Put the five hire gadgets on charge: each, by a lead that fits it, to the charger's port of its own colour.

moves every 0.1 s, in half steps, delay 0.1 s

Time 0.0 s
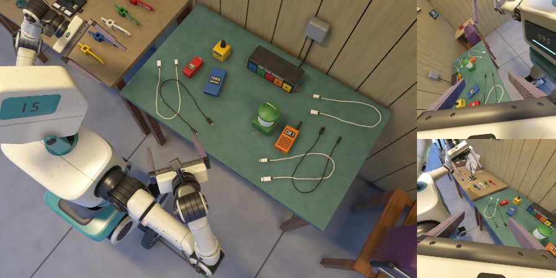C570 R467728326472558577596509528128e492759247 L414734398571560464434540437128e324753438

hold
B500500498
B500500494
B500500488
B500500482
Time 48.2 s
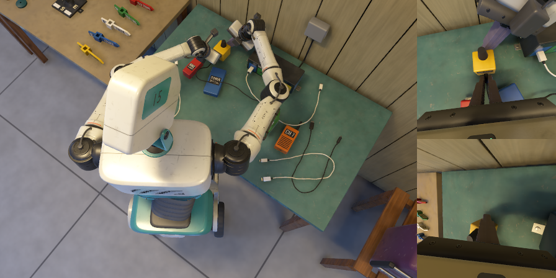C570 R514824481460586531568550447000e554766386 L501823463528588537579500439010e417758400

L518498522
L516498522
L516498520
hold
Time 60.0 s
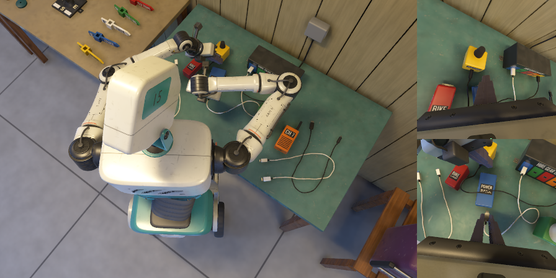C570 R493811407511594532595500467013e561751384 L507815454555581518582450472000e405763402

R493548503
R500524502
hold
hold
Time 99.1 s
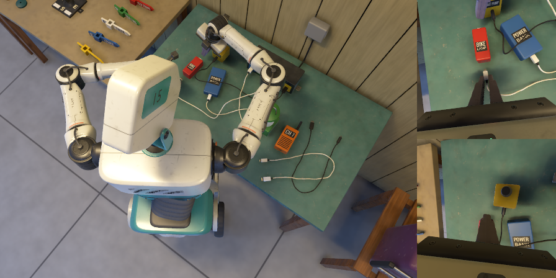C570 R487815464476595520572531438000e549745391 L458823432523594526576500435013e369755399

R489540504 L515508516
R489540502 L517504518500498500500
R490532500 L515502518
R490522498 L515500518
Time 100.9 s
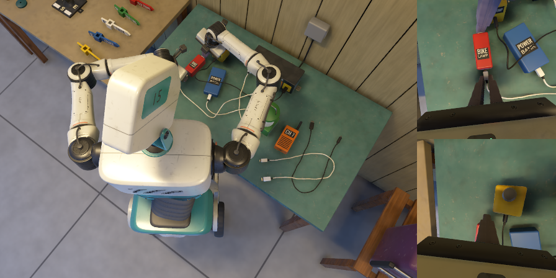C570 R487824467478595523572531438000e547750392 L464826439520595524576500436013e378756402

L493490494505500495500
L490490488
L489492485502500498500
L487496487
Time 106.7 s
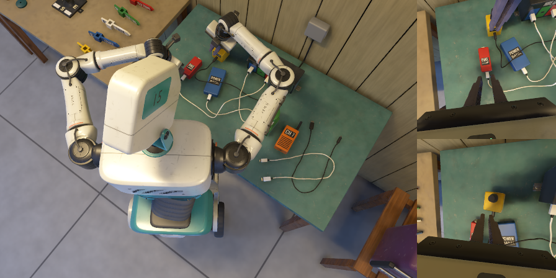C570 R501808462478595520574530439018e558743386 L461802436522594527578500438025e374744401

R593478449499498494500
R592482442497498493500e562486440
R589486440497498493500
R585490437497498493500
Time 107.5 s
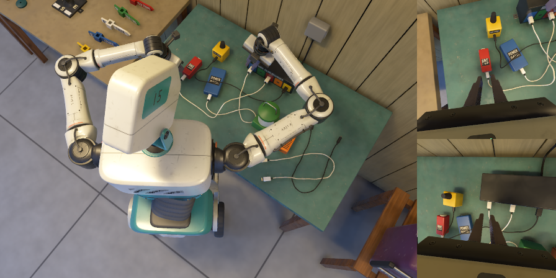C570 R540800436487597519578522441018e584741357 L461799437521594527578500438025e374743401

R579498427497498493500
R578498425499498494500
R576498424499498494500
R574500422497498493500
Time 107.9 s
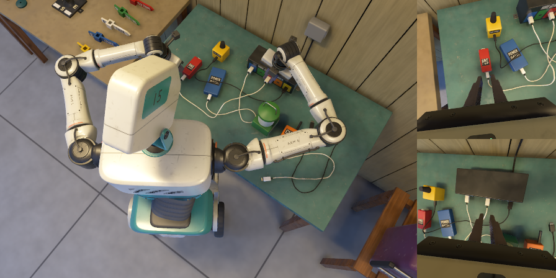C570 R558799419491598519579518442018e591745338 L461799437521594527578500438025e374743401

R572502422497498493500
R573504420497498493500
R571506419499500494500e494526413
R569506419499500494500e489530418
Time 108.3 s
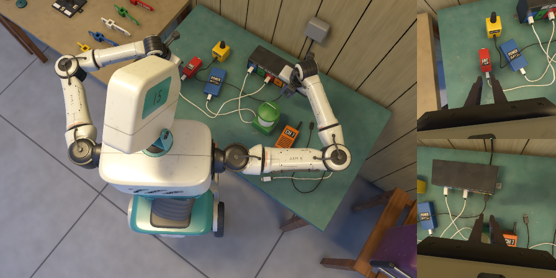C570 R574799402496598518581514443018e593749318 L461799436521594527578500438025e374743401

R567506416497498493500e485530419
R566510414497498493500e479528420
R564512414499498494500
R562512413499498494500
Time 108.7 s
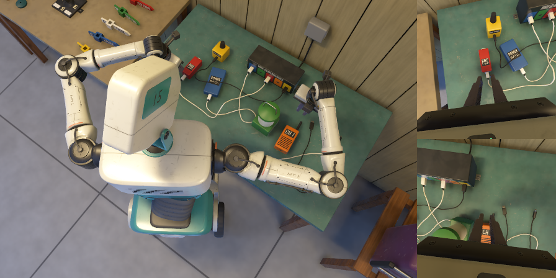C570 R589801383501598518582510444018e589756298 L461799437521594527578500438025e374743401

R560514411499498494500
R557516410499498494500e459524427
R553518409499498494500e456528437
R549522408497498493500
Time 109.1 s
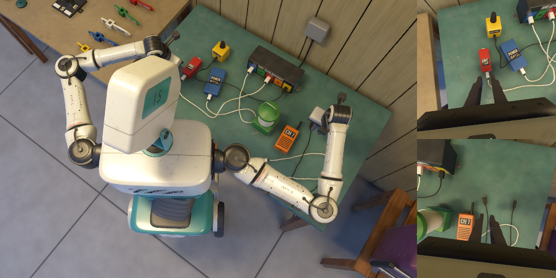C570 R602804363504598519584507445018e581761281 L461799436521594527578500438025e374743401

R543526407499498494500
R535530407500498492500e441518440
R526532411499498494500e444518449
R515528432499500496500e453514461
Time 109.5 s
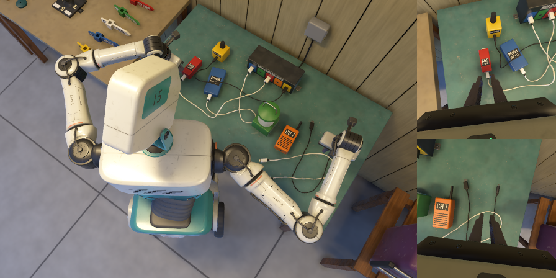C570 R611810342509598518585502447018e569765267 L461799436521594527578500438025e374743401

R506520454e468510477
R501510478
hold
hold
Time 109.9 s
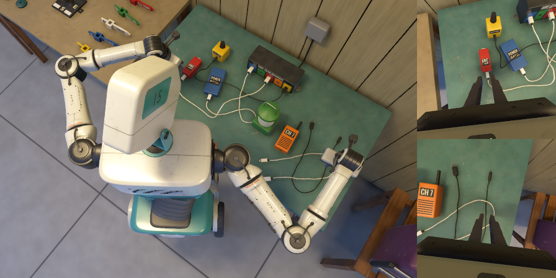C570 R613814331511598518585500447018e561768261 L461799436521594527578500438025e374743401

hold
hold
hold
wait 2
R502510502495496503500
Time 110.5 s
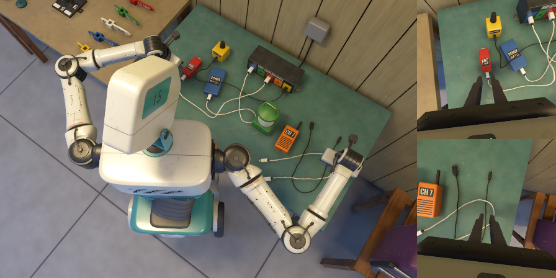C570 R613814331511598518585500447018e561768261 L461799436521594527578500438025e374743401

R503522505489494506500
R504538509481492510500
R504546511477492511500
R502546509481494510500e539492537
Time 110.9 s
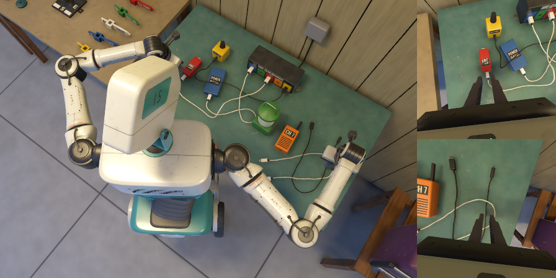C570 R614821332504600508587500451018e566765265 L461799436521594527578500438025e374743401

R501538506489496506500
R502526502495496503500
R500516500
R500508500
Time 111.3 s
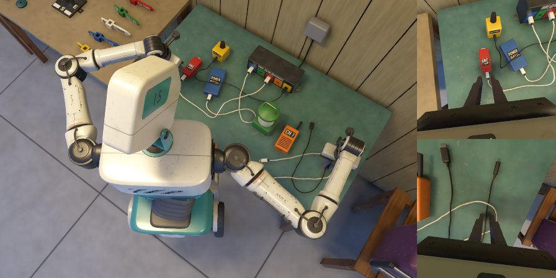C570 R614828333500600500589500454018e573764271 L461799436521594527578500438025e374743401

hold
hold
R500500500500502500482
hold
hold
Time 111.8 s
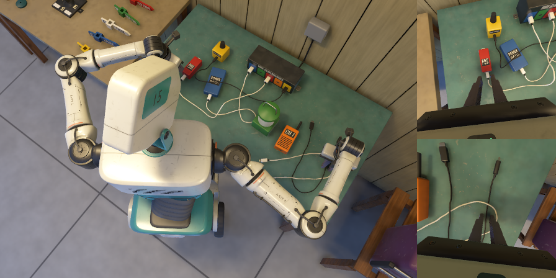C570 R614829333500600500589500454018e573764271 L461799436521594527578500438025e374743401

hold
hold
hold
hold
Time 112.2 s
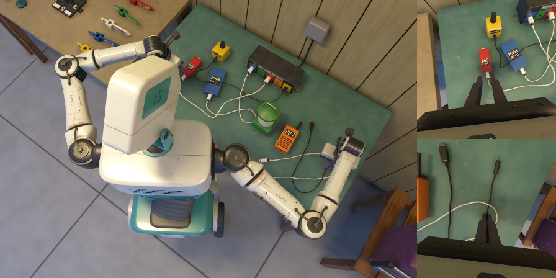C570 R614829333500600500589500453002e573764271 L461799436521594527578500438025e374743401

hold
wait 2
R495492493
R491482486
R483470474496500499500 L500500500
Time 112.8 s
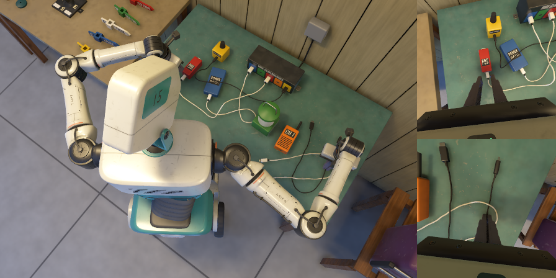C570 R614828333500600500588500453002e572763270 L461799437521594527578500438025e374743401

R477460464490500498500e485466476
R474454458486500499500e489444477
R473450455484500499500e491432484
R473450455482502498500e490426488 Le500502500
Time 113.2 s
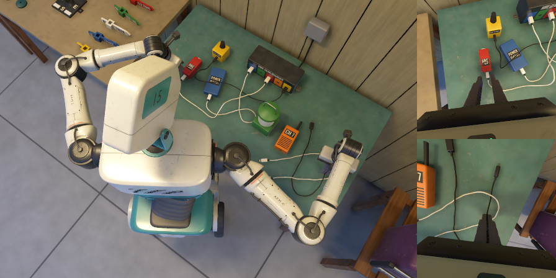C570 R609820325501600494588496454002e569756265 L461799436521594527578500438025e374743401

R474450458480504500500e492434492
R476450460482504500500e491446496
R478454462484502499500e485448493
R482464469490502500500e483456492
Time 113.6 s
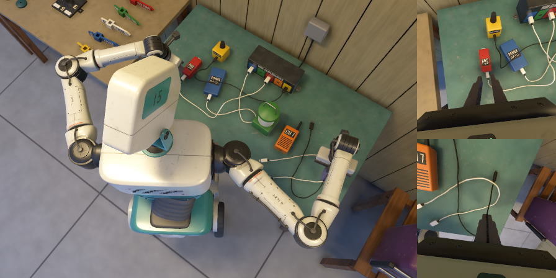C570 R604808316502598480587488453002e566742263 L461799437521594527578500438025e374744401

R488476481496502501500e487478493
R496488491498500502500
hold
R500502500
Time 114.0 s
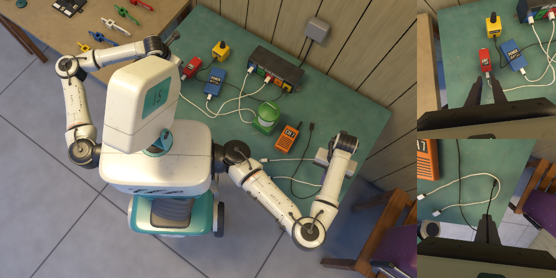C570 R601802311502597475587486453002e564736262 L461799437521594527578500438025e374743401

hold
hold
hold
hold
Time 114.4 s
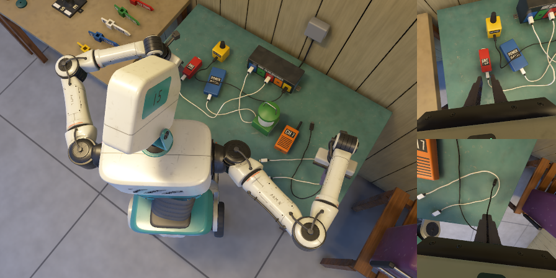C570 R601803311502597475587486453002e564736262 L461799437521594527578500438025e374743401

hold
hold
R497508497
R493520492
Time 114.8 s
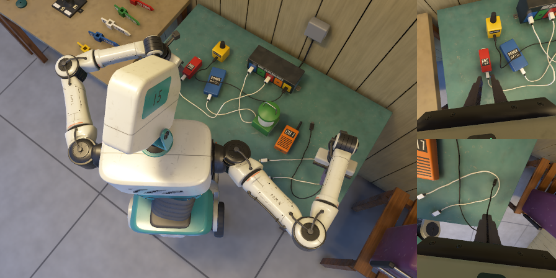C570 R601803311502597475587486453002e564736262 L461799437521594527578500438025e374743401

R491538486497502503500
R485550482496504507500
R482556480495504511500e504516501
R480558479493504513500
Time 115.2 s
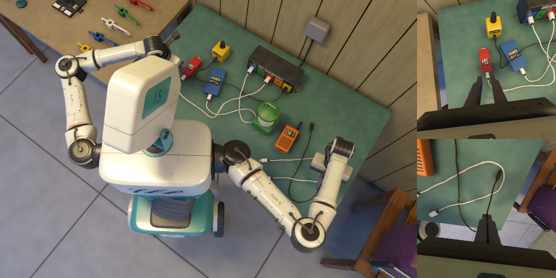C570 R598812308498596473587488451002e563737261 L461799437521594527578500438025e374743401

R482558480493504513500
R484554480494504511500
R487540485496502507500
R492524490499502504517
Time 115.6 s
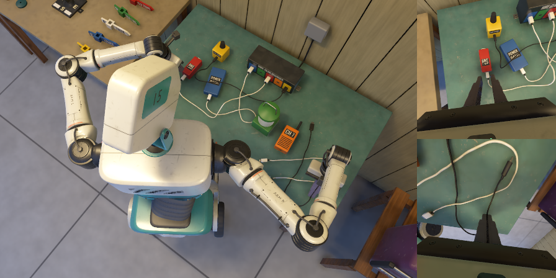C570 R594824303488594468586494449002e565740262 L461799437521594527578500438025e374743401

R495512495
R498504500500500500500e498508498
hold
hold
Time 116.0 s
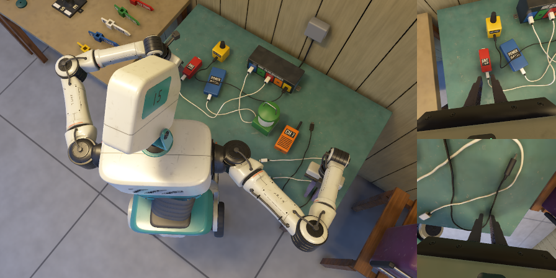C570 R593827303487594468586495449019e565741262 L461799437521594527578500438025e374743401

hold
hold
R500486500
R501472504500500500508
R502458519504498499500
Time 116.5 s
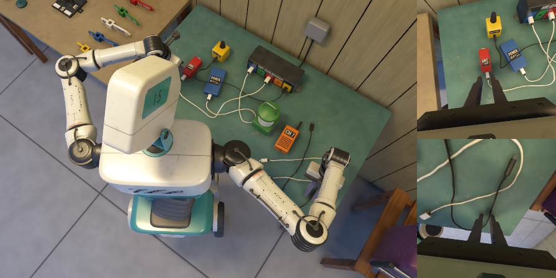C570 R593826303487594468586495449019e565740262 L461799437521594527578500438025e374743401

R505450542509494496500
R509456570516490491500e510508508
R514470595525486489500e517520514
R516484606529486490500e521526515
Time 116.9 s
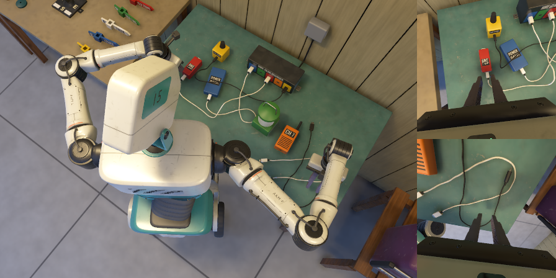C570 R594816312492596475588495452027e566740263 L461799437521594527578500438025e374743401

R515490610531484488500e524524522
R516494612533484489500e524522524
R514498614533484491500e522528519 Le502498500
R514500614535484491500e524532524
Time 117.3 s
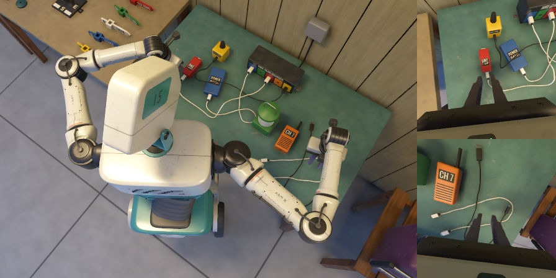C570 R598813336502600497593497462027e571745267 L461799436521594527578500438025e374744401

R514504614535486491500e521528527
R513510609532486493500e522522529
R510512603530486494500e520522529
R507512579521490496500
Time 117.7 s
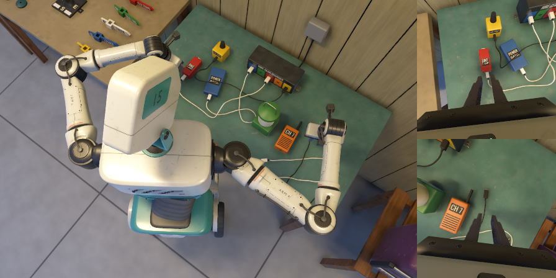C570 R601814361507597522596499473027e577750274 L461799436521594527578500438025e374743401

R505512550513496497500
R503508523
R503502507
hold
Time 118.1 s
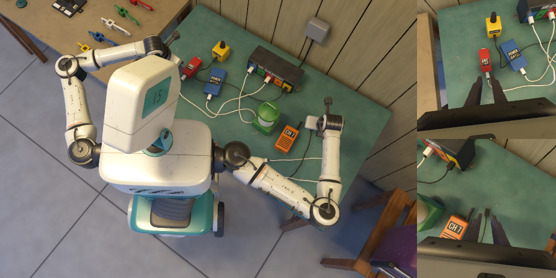C570 R603816374508594533597500477027e580752278 L461799437521594527578500438025e374743401

hold
hold
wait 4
R500508502
R501518504502502500500
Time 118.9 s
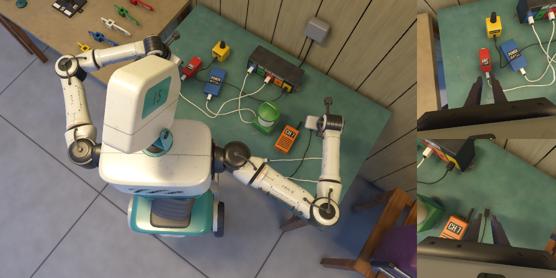C570 R603816374508594533597499477027e580752278 L461799437521594527578500438025e374743401

R502530509502504502500
R503538513500504502500
R503538513500504500500
R504532511e506506510
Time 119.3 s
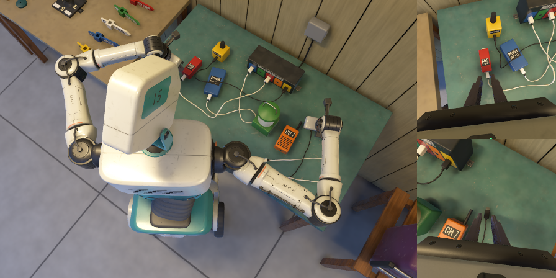C570 R603822375508594533597501475027e581752280 L461799436521594527578500438025e374743401

R501520506
R501510504
R502504502
R500502502
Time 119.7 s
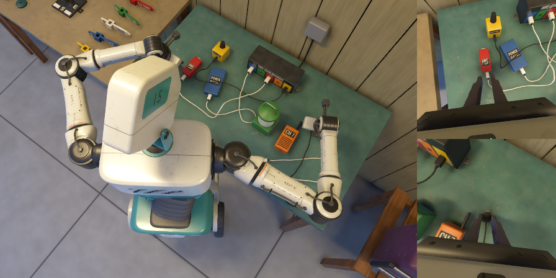C570 R604827377509594533597500474027e582753282 L461799437521594527578500438025e374743401

hold
hold
R500500500500500500472
hold
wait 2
